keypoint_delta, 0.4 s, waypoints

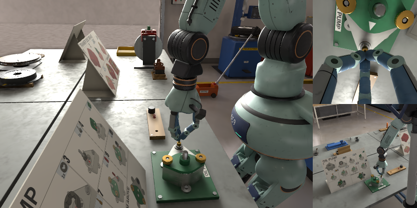R 77 353 514, 0 100 0, -99 0 17, 0, tips 0 -7 147, 8 4 147, -7 4 146. Base. Camera 456, 1 45 90, 100 -2 0

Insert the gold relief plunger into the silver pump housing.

R501521499t500504498i493498496m506496496 B500500500
